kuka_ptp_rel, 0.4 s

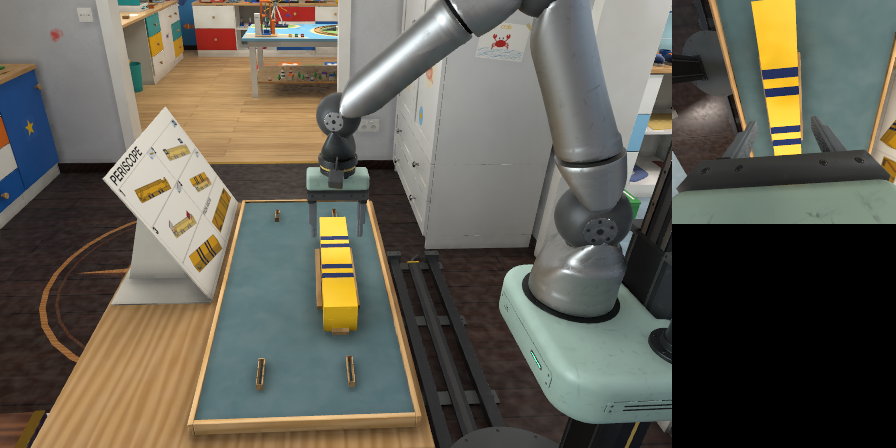R joints 15 17 -1 116 0 47 74, 458 -124 131, 1 0 -100, 100 -1 1, 76. Torso joints 468. Camera 515 708 609, -6 -87 -49, -100 6 1

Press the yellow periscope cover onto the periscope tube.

PTP_REL {A1 -0.10, A2 -1.55, A3 -0.11, A4 -1.04, A5 -0.02, A6 2.59, A7 0.01}
